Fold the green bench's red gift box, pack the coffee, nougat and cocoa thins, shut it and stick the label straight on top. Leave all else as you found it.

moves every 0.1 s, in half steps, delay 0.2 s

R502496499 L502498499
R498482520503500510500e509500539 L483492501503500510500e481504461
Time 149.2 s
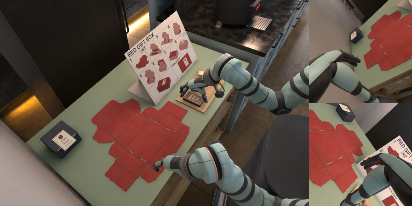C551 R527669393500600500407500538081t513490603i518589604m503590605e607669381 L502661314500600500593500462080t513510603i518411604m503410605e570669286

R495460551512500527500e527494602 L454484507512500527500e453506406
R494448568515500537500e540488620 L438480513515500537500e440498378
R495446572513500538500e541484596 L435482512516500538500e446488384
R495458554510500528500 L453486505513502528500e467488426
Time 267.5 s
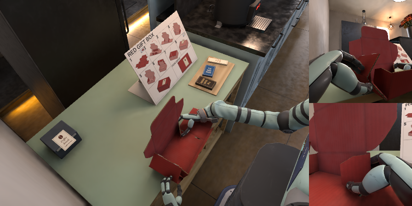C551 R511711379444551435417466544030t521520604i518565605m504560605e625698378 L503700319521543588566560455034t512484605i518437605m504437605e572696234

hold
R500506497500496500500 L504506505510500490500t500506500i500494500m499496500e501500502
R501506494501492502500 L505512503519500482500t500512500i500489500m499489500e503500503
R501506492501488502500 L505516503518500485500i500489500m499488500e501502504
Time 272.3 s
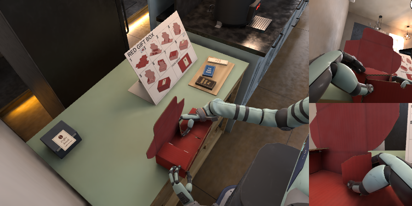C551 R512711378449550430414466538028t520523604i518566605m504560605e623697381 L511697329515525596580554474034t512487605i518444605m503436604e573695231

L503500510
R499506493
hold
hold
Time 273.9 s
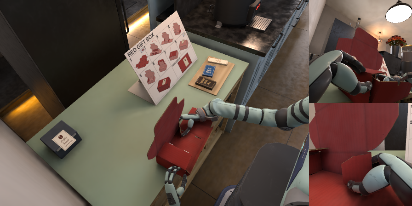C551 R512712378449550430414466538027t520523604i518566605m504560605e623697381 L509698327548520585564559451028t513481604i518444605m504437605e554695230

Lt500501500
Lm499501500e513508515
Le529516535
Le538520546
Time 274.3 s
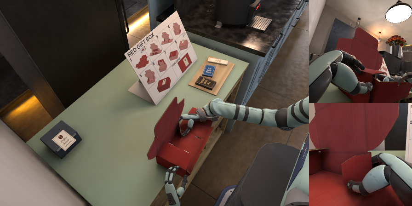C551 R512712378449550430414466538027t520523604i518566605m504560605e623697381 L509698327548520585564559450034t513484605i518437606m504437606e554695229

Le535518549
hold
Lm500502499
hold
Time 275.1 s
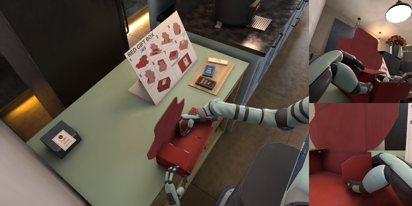C551 R512712378449550430414466538027t520523604i518566605m504560605e623697381 L509698327548520585564559450034t513484604i518437606m504437605e562699239

Lm500502500e516506528
Le523508541
Le522508542
hold
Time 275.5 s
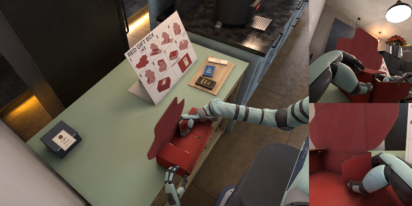C551 R512712378449550430414465537027t520523604i518566605m504560605e623697381 L509698327548520585564559450034t513484604i518437606m504437605e563699242

Lm499502500
hold
hold
L496498498489514512500m499503501e455496470
L492496496478528523500
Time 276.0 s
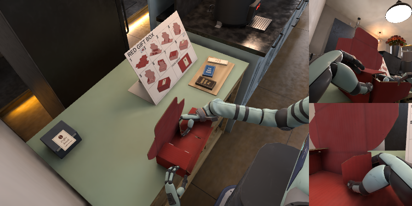C551 R512712378449550430414465537027t520523604i518566605m504560605e623697381 L509698327548520585564559450034t513484604i518437606m504437605e566700247

L492498496479530531500
L495498497482526535500
L496500498483522540500m499504499
L496500501488518541500
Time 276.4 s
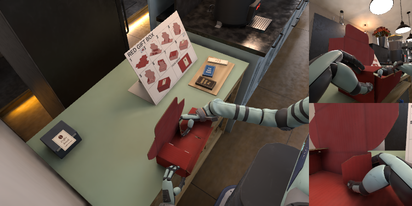C551 R512712378449550430414465537027t520523604i518566605m504560605e623697381 L508698326556537574546561435034t513484604i518437606m504436606e554699241

L497500500496516545500
L497500500503514547500m500500499
L497502500509510545500i500502499m501498500
L499502498513508544500
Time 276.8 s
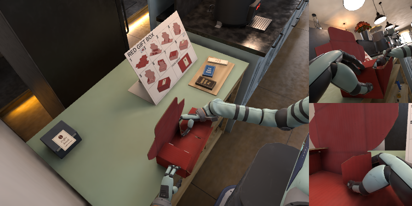C551 R512712378449550430414466537027t520523604i518565605m504560605e623697381 L507699326548561562512566426033t513484604i518435606m503440605e544697239

L500504500516506544500i499504499
L500504503519506544500i499506499m500499500
L499496511520508543500i499507499
L499488521518508537500i500508499
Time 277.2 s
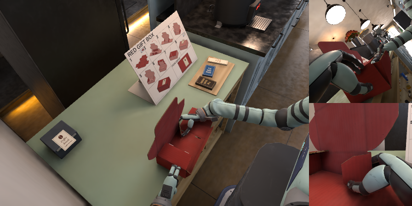C551 R512712378449550430414465537027t520523604i518566605m504560605e623697381 L506700326532567566487573432035t513484604i518433605m504438605e545697241

L503490532506502529500i500507500
L508494540492496522500
L501498538478492526500e499504527
L493500532473488533500i500501500
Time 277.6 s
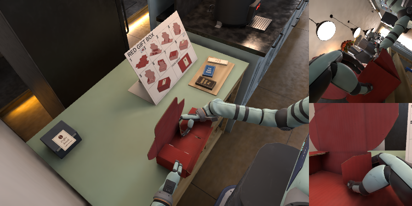C551 R512712378449550430414466537027t520523604i518565605m504560605e623697381 L505698330517566573464573442033t513484604i517439605m503438605e545699246

L491502518481492524500
Li500502500
L499502498498498501500
hold
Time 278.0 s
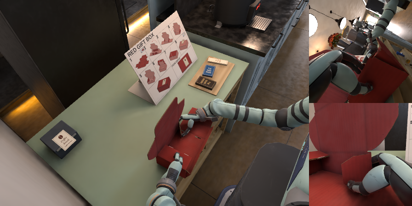C551 R512712378449550430414465537027t520523604i518566605m504560605e623697381 L504698337498578562455555430033t513484604i518438605m503438605e544699250

hold
L501504502492498506500
L503504503485498513500
L503506503482496515500
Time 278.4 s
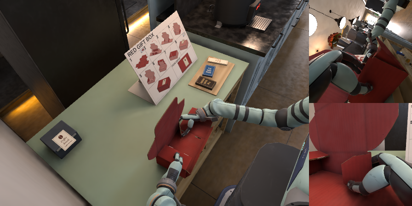C551 R512712378449550430414465537027t520523604i518566605m504560605e623697381 L504698336497579561455554429034t513484604i518437605m503438605e544699250

L502508506482498515500
R501506494502504499500 L497508505489502509500
R502504496502508499500 L488508505494508502500
R502504496503510500500 L484508503496510501500i501506500
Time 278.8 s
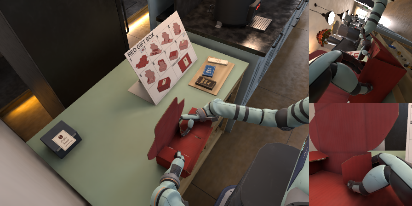C551 R512712378449550430414465538027t520523604i518566605m504560605e623697381 L504698337487584552451540423034t513484604i517436605m503438605e542699250

R502506496501512502500 L483508504498510501500
R502506496500512500500 L483506504498510501500i500509499
R500506497502510499500 L481506502497508500500i500511499
L488506502497506500500i499512498e489498509
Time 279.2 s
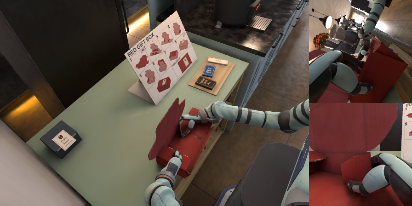C551 R512712378444551434417465544027t520523604i518566605m504561605e625698378 L502699338491585552445540426036t513484604i519433606m503437605e537697251

R500504497501504502500 L493506501
Li499513498
L496504498498498501500i499514498
hold
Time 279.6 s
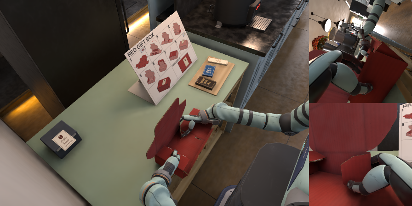C551 R512712378441551437419465547027t521523604i518566605m504561605e626699376 L501699339494585552442540429036t513484604i518434606m503437605e533696252

Li499515498
hold
Li499515497
Li499515497
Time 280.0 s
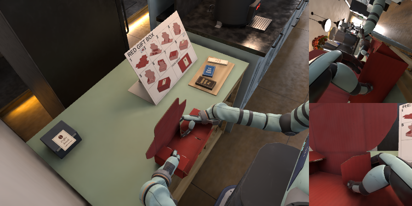C551 R512712378441551437419465547027t521523604i518565605m504561605e626699376 L500699339493585552443540428035t513484604i518434606m503437605e533696252

Li499515497
Lt500499500i499515497
Li499516497
R502496496502492499500
R501482494502480499500 Lt500498500
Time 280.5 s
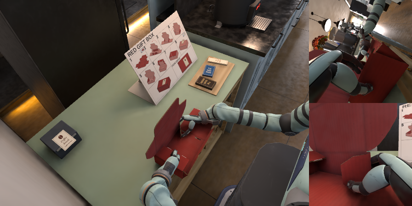C551 R512712378441551437419465547027t521523604i518565605m504561605e626699376 L501699339493585552443540428035t513485605i518436605m503437605e533696252

R502472509500482500500
R508468532500492500500
R522470552 Lt502496500
R535474564499500498500
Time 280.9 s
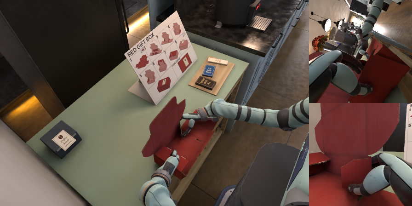C551 R512709378448551432415466539031t514519605i518565605m504560605e625697382 L500699339493585552443540428035t511486605i517438605m503437605e533696252

R552486550490502485500t500496500m500504500 Lt503495499
R568500519478506467500t500494500i500501500m500506500
R575510500469510456500m500505500e567480530 Li500512497
R577512496466510453500 Lt503494499
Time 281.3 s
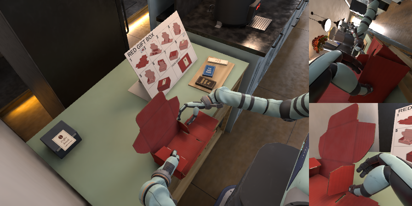C551 R518704389450552431414468539031t513519605i518564605m504560605e631694391 L500699339493585552443540428035t511486605i517439605m503437605e533696252

R556508495475506464500
R524504498 L499506498t504493499
R504500499 Lt504493500i500511498
hold
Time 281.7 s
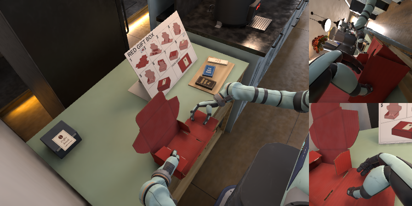C551 R535706390461549422413508548040t513513605i518566606m504566605e644689397 L500699339493585552443539428035t511486604i517439605m503437605e533696252

Lt504492500i500511498
Li500511498
Rt500492500i500509500m500509500
Rt501487501i499508501m500515501
Rt502482500i500515499m500515501 Lt504492499
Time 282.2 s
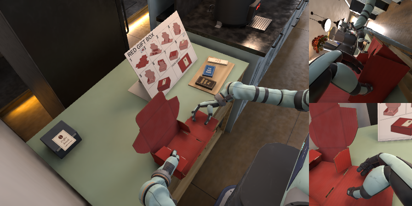C551 R536707390462549421413510548040t513513605i518566606m504566605e645688398 L500699339493585552443539428034t512485605i518438605m503437605e533696252

Rt502480497i501515498m500515500 Li500511498
Rt502479494i502515497m500516498
Rt501480492i502515496m500516497
Ri502515494m500515496 Lt505492499
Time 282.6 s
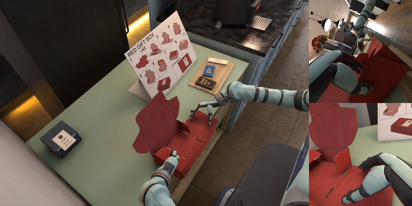C551 R536707390462549421413510548074t514495605i518580605m504582606e645688398 L500699339493585552443539428034t512485605i518438605m503437605e533696252

Rt499491495i502513494m500515495
Ri501511494m500515494 Li500511497
Ri501511493m500515492
Ri501510493m500513492
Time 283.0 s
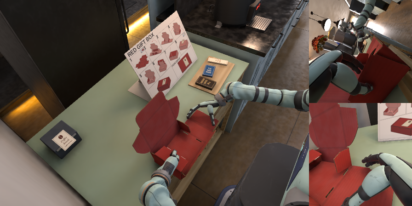C551 R536707390462549421413510548081t515477598i520599599m503601602e645688398 L500699339493585552443539428034t513484605i518438606m503437605e533696252

Rt500499499i501508493m500510493
Ri501507494m500507496 Lt504492498i499511498
Ri500505495
Rt500499499m500501499
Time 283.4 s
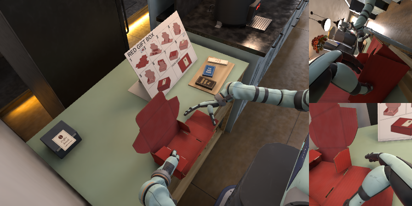C551 R536707390462549421413510548081t514474596i521611591m503618593e645688398 L500699339493585552443539428034t513484605i518437605m503437605e533696252

Rt499497497i498499500m500497500 Lt504492499
Rt499496495i497496502m500494500
Rt498496494i497495502m500494499
Ri498497502m500493499 Li500512498
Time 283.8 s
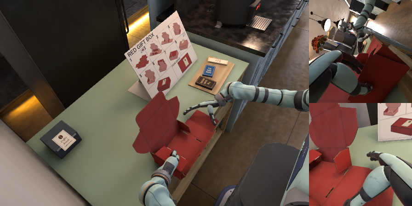C551 R536707390462549421413510548081t514473595i521615587m503621591e645688398 L500699339493585552442539428034t513484604i518437605m503437605e533696252

Rm500495500
Rm500496500
hold
Ri503504497m500496506
Ri504508493m500497505
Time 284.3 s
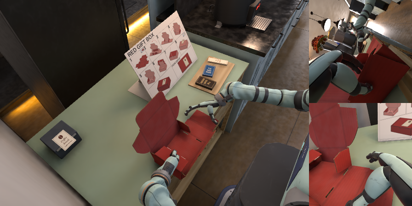C551 R536707390462549421413510548081t512469589i518611590m503611591e645688398 L500699339493585552443539428034t513484604i518437605m503437605e533696252

Ri504508493m500499504
Ri502506494m500503500
Rm500505499
Rm500505499 Lt504492500
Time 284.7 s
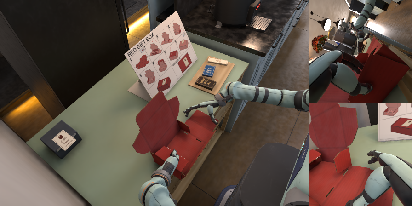C551 R536707390462549421413510548081t512469589i522618584m503609596e645688398 L500699339493585552443539428034t513484604i518437605m503437605e533696252

Rm500505498
Rm500505498
Rm500505498 Li499513498
Rm500504498
Rm500504498 Lt505492499
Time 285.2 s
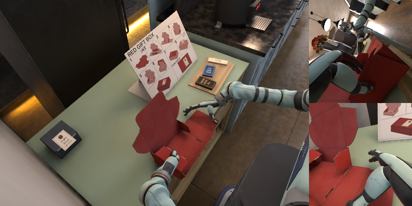C551 R536707390462549421413510548081t512469589i522620581m503616594e645688398 L500699339493585552443539428034t513484605i518437605m503437605e533696252

Rm500504498
Rm500504498
R500490497503502497500t500503503i495487511m500491503
R501464492519506489500t500504505i495485513m500485505 Lt505492498
R502454490524506488500i496487510
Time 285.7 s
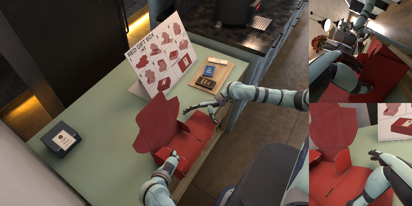C551 R536706390462549422413510548081t512469589i522620582m503623590e645688398 L500699339493585552442539428034t513484605i517437606m503437605e533696252

R501472494512504493500
Rt499501501i500498501m500496500
hold
L500498500500500500500i500512498
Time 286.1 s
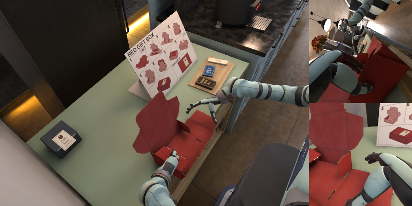C551 R536700389463561429416510553081t512473594i518605594m503608595e645686401 L500699339493585552442539428034t513484604i517437606m503437605e533696252

Rt501500499
L502500499
hold
Lt503491499
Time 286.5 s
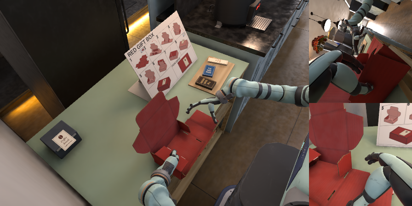C551 R536701389464560429415510552081t512473593i518605594m503606595e645686401 L500699339493585552442539428034t514484604i518439606m503437605e533696252

Li500510497
R502492499504502499500 L502504496
R503484497509502498500 L502508496499498498500t502491499
R500472487519502492500 L503508495i500510498
R497460474532504482500
R494458468538506477500
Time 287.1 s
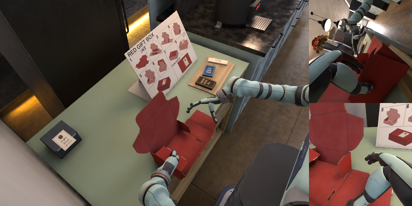C551 R536699389463563431416509554081t513473593i518605594m503606595e645685402 L500699339493585552443539428033t513484604i518438605m503437605e533696252

R491462464539506475500
R481472458538506474500 L502506499i501511498
R473484452538504474500e383490500
R464496444538502474500e373496478 Lt504493499
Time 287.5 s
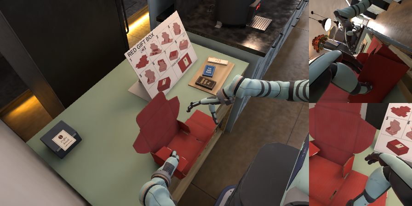C551 R536693384471581449419508558081t513473593i518605594m503606595e633682407 L500699338493585552443540428033t512483604i517437605m503437605e534697252

R457506439538502474500e373496460 Lt504494499
R470506457527502483500e414496465
R490498482e467496486
Re495498497
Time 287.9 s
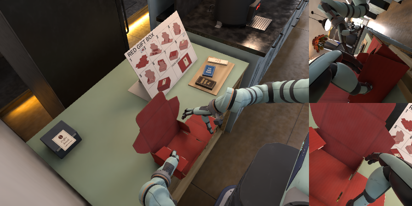C551 R529692374487596475423506563081t513473593i518605594m503606595e607681404 L500699339493585552443540428033t512483604i517437605m503437605e534697252

R504498502 Lt503495499i501512498
hold
hold
R497504503 Lt503495500
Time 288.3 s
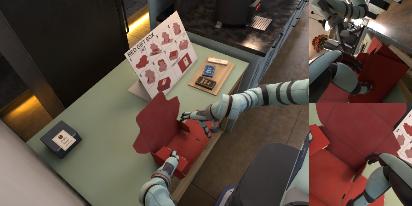C551 R527692370492598484423505564081t513473593i518605594m503606595e603681401 L500699338493585552443540428033t513483604i518437605m503437605e534696252

R494512505502498499500 Lt503496500
R497512503
R500506500
R503504497 Li500512498
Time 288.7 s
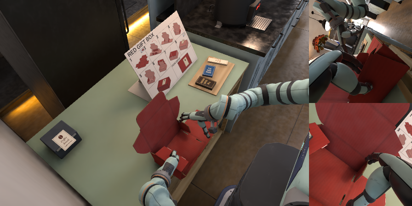C551 R526694370493598484423505564081t513473593i518605594m503606595e603681402 L500699338493585552443540428033t513483604i518437605m503437605e534697252

R503504497
R506502495 Lt503496500
R511500494
R512500493 Li501512498
